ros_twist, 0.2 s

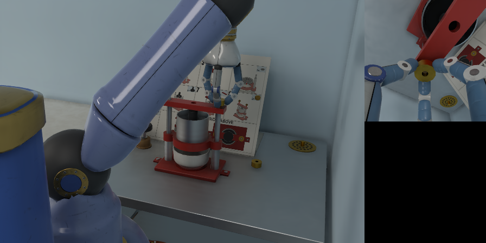R 491 -197 204, -1 0 -100, 99 -15 -1, 22, tips 0 -19 146, 17 10 146, -17 8 146. Base. Camera -443 -236 510, 92 13 -37, 15 -99 3

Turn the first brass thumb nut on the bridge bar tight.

twist: {linear: {x: -0.002, y: 0.004, z: 0.000}, angular: {x: 0.00, y: -0.04, z: -2.20}}
gripper: {position: 0.007}
thumb: {thumb_x: 0.000, thumb_y: 0.000, thumb_z: 0.000}
index: {index_x: 0.007, index_y: 0.000, index_z: 0.002}
middle: {middle_x: 0.000, middle_y: 0.000, middle_z: 0.000}
cmd_vel: {linear: {x: 0.000, y: 0.000}, angular: {z: 0.00}}
